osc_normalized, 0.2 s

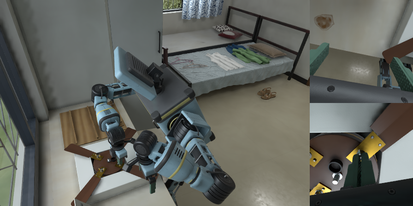R 381 103 106, 1 -1 -100, -21 98 -1, 3. L 333 400 305, -1 0 -100, 0 -100 0, 110. Base. Camera 530 932 1089, -33 -75 -58, -92 40 0

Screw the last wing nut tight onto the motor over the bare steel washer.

[-0.006, 0.001, 0.000, 0.003, -0.011, -0.090, 0.99, 0.000, 0.000, 0.000, 0.000, 0.000, 0.000, -1.00, 0.000, 0.000, 0.000]
